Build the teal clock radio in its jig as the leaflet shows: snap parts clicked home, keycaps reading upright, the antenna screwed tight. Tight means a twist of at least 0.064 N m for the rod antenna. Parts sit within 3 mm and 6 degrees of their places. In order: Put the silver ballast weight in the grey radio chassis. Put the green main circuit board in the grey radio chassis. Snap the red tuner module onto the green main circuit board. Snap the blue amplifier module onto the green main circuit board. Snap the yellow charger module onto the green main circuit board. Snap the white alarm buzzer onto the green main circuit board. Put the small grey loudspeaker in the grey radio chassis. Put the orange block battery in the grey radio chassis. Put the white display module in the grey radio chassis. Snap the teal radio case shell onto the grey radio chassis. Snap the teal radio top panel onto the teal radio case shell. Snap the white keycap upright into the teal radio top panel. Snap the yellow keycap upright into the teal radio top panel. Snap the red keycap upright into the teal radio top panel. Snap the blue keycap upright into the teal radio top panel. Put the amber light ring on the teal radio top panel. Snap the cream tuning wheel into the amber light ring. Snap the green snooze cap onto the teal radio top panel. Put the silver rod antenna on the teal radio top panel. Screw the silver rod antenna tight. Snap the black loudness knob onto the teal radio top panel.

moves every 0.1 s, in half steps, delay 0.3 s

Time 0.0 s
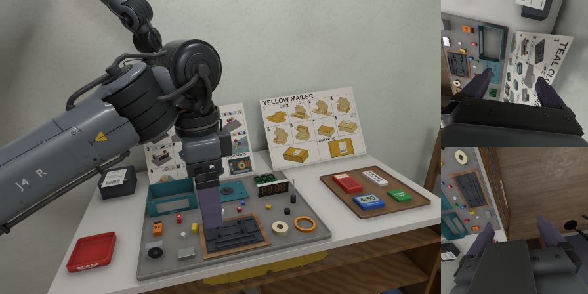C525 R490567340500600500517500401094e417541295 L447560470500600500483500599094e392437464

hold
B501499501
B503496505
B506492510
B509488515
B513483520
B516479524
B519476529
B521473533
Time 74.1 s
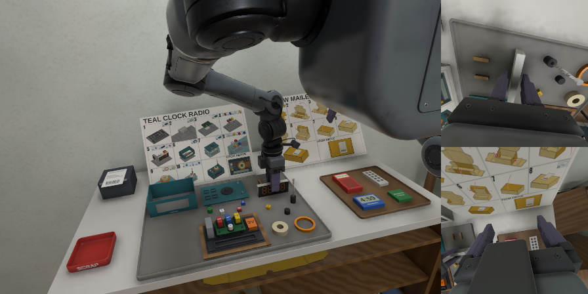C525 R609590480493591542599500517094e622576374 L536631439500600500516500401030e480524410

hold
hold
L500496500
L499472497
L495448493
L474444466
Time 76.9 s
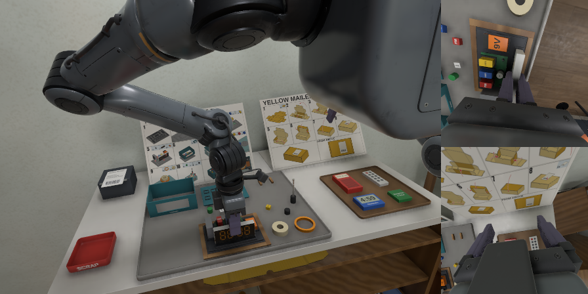C525 R609590480493591542599500517094e622576374 L499625385500600500516500401013e435519375

L500522500
L498514499501502498500
hold
L500504500
hold
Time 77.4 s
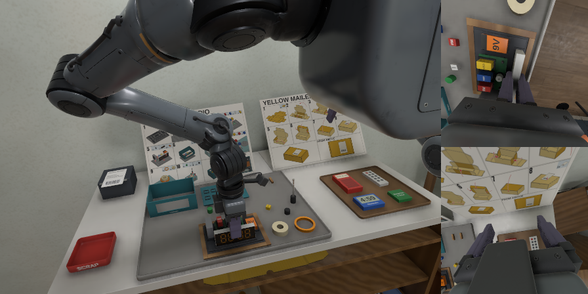C525 R609590480493591542599500517094e622576374 L499628385500600500516500401013e436520375

L500500500500500500500
hold
hold
hold
L500500500500500500510
L500500500500500500507
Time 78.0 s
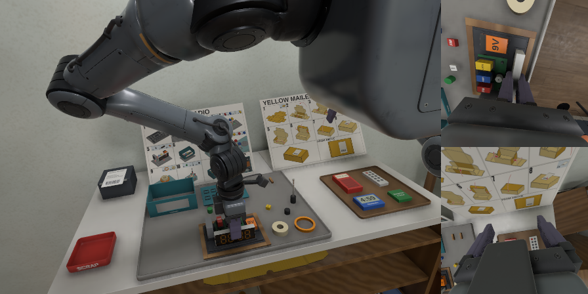C525 R609590480493591542599500517094e622576374 L499629385500600500516500401013e435520375

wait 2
L500498500
L500478500
L499452502
L495426506
L489410513
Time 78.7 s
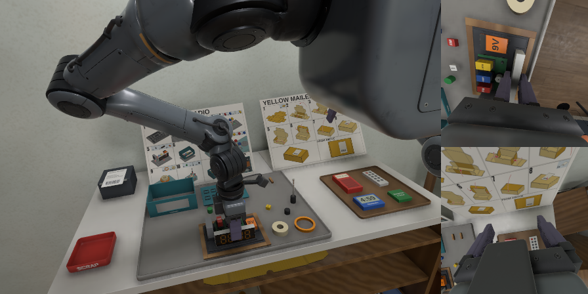C525 R609590480493591542599500517094e622576374 L499629385500600500516500401020e435520375

L472418535
L454442560
L441466576
L436484583e487472485
L433498583e494478495
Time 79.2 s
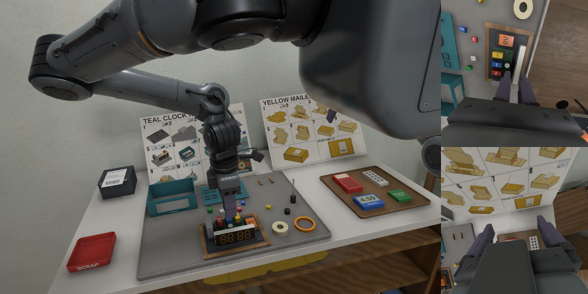C525 R609590480493591542599500517094e622576374 L496609389500600500516500401020e431510372

L433506583e500486504
L433512583
L436516583
L436520583
L434522582500498500500
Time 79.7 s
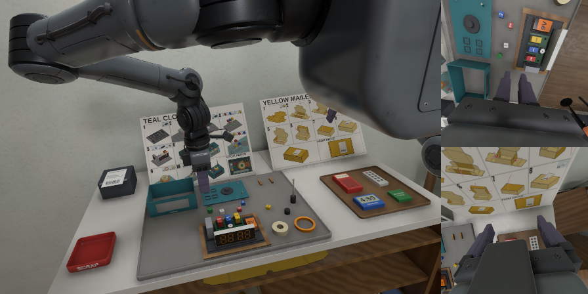C525 R609590480493591542599500517094e622576374 L479606411500600500516500401020e428503370

L435524580
L437526581
L441530578
L442532574502500501500
L453528557
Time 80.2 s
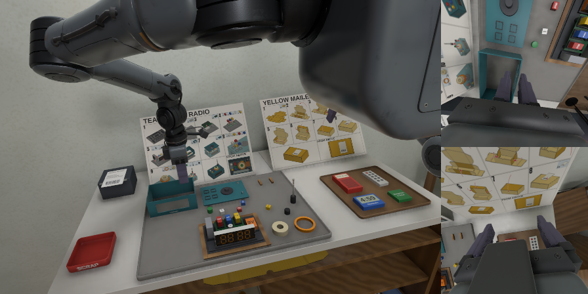C525 R609590480493591542599500517094e622576374 L461611433500600499517499401020e433504377

L468522540
L483516521
L495506506
L497500501
hold
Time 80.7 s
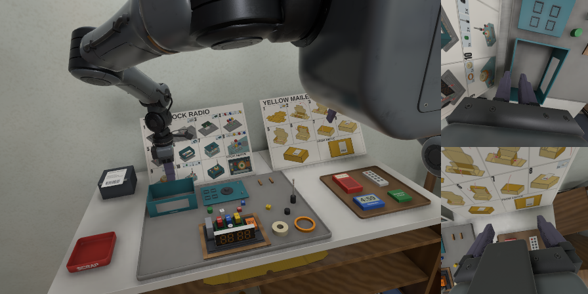C525 R609590480493591542599500517094e622576374 L447619451500600499517499401020e442509389

L500502500
L500514500
L499528502
L501532503
L500530500
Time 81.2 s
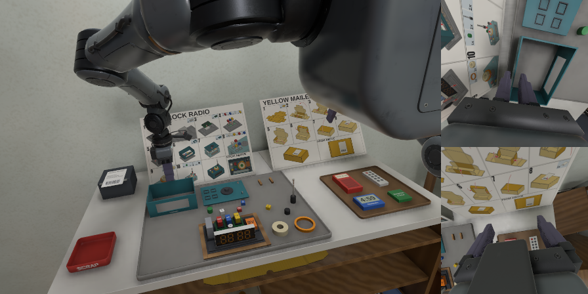C525 R609590480493591542599500517094e622576374 L446619452500600500517500401020e443510390

L500522500
L500516500
L500508500
hold
L500500500500500500480
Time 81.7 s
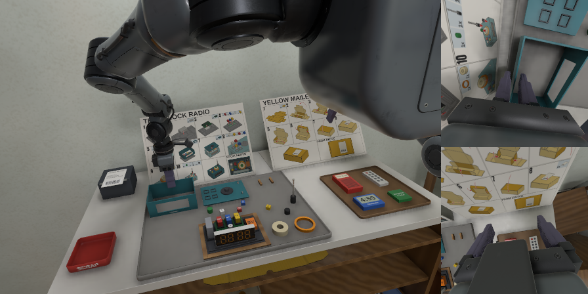C525 R609590480493591542599500517094e622576374 L446627452500600500517500401020e446514391

hold
hold
hold
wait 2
L500498500
L503480499
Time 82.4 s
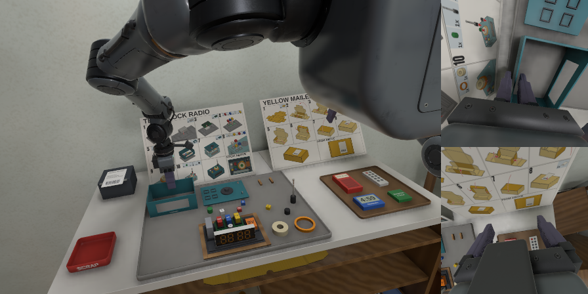C525 R609590480493591542599500517094e622576374 L446628452500600500517500401010e446515392

L506454496
L523440480
L547440458e458456462
L563452442
L569464435
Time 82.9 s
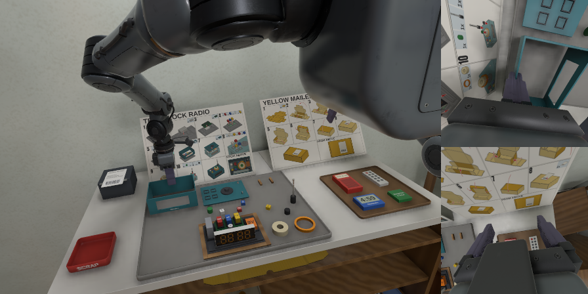C525 R609590480493591542599500517094e622576374 L447623451500600500517500401002e444512390

L571472434
L573478435
L576482434
L576486434
L574492433
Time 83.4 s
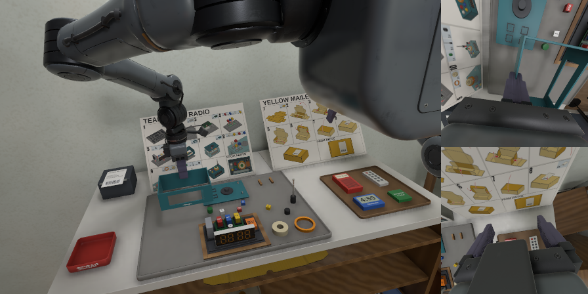C525 R609590480493591542599500517094e622576374 L463611436500600500517500401002e434505380

L574498433
L573506435
L569514440e514516518
L550522455e514516518
L528526474e512516512
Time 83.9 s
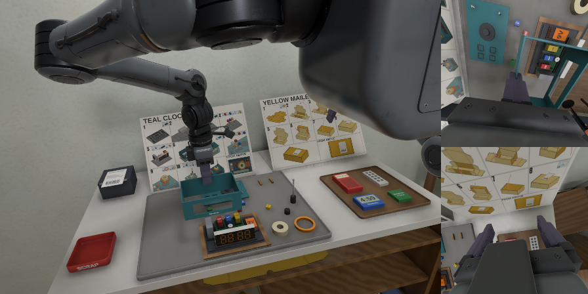C525 R609590480493591542599500517094e622576374 L484608418500600500517500401002e433506377

L512520488
hold
hold
hold
L496520503
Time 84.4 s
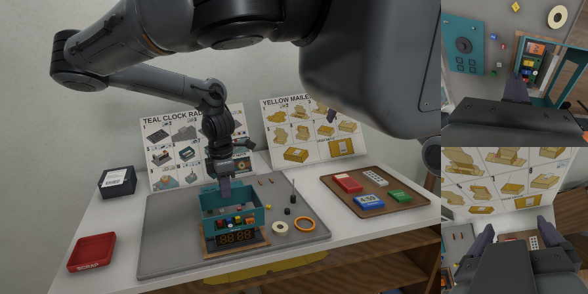C525 R609590480493591542599500517094e622575374 L496613408500600500517500401002e436510381

L496540503
L497542501
L498536499
L501528503
L505522504497500501500
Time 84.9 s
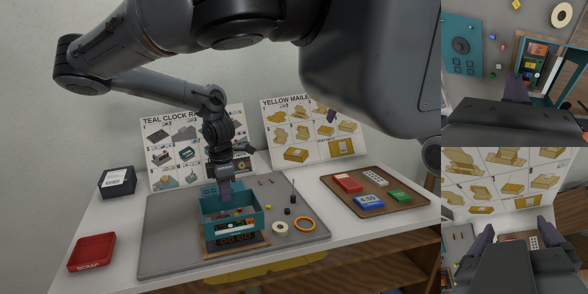C525 R609590480493591542599500517094e622575374 L495618409500600500517500401002e437512381

L503516504
L498512499499500502500
L495508496
L494506490
L494506490505500503500
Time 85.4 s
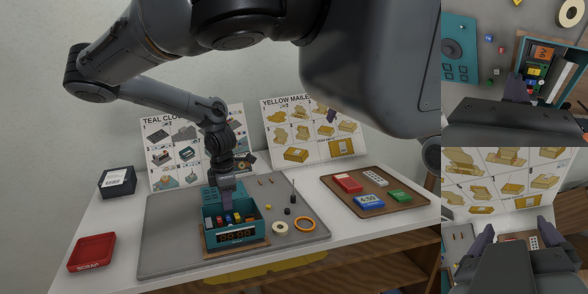C525 R609590480493591542599500517094e622575374 L496625409500600497516497401002e439516383

L498504495506502501500
L500506500
L503508504
hold
L504506502501500503500
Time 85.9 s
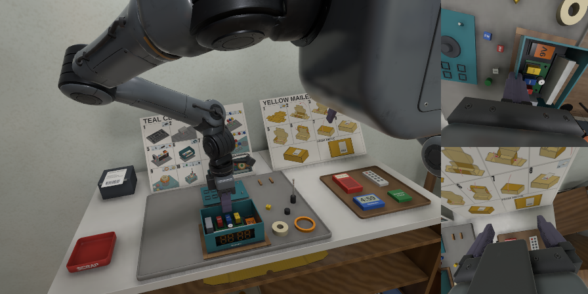C525 R609590480493591542599500517094e622575374 L495626408501600500517500401002e438516381

hold
hold
L500498500501500498500
hold
hold
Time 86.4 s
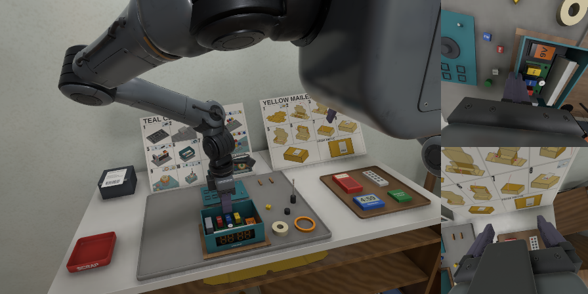C525 R609590480493591542599500517094e622575374 L495626408500600500517500401002e439517381

hold
L500500500500500500512
hold
hold
hold
L500500500500500500540
